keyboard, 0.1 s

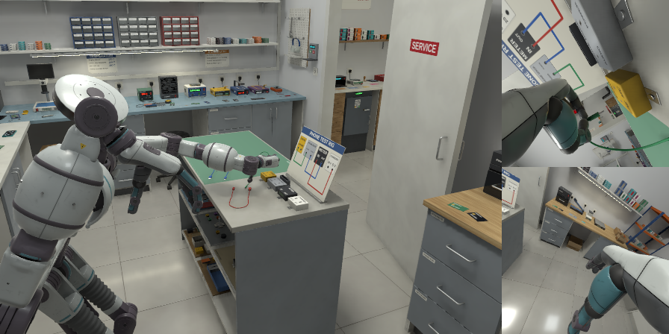R -201 423 801, 0 100 0, 99 0 12, 119, tips 21 -14 152, 30 130 154, 6 130 155. L 107 796 2109, -3 5 100, -100 -3 -3, 0, tips 23 -46 134, 28 -64 136, 9 -56 79. Base. Camera 1825, 0 38 93, 100 0 0

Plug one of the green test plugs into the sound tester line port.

L> f5 w1
